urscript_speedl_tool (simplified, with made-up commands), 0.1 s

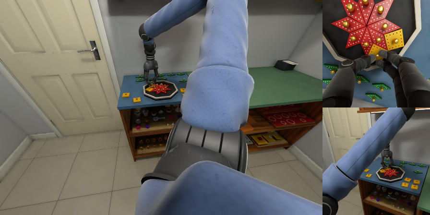R -77 445 858, 0 100 0, -84 0 -54, 3, tips 0 -13 177, 15 16 179, -15 9 177. Base. Head -64 39. Camera 1270, 0 63 77, 100 0 0

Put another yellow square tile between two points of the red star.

speedl(in_tool([0.000, -0.004, -0.028, 0.00, 0.00, 0.00]), a=5)
rq_move(246)
set_thumb([0.000, 0.000, 0.000])
set_index([0.000, 0.000, 0.000])
set_middle([0.000, 0.015, 0.001])
set_base([0.000, 0.000, 0.00])
set_head([0.00, 0.00])
